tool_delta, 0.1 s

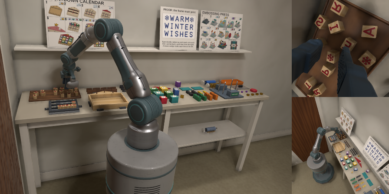R -471 545 1377, -22 89 39, 50 45 -74, 31. Base. Camera 609, 3 38 92, 100 -9 0

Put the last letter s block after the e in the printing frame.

R519475515504511450500 B500500500
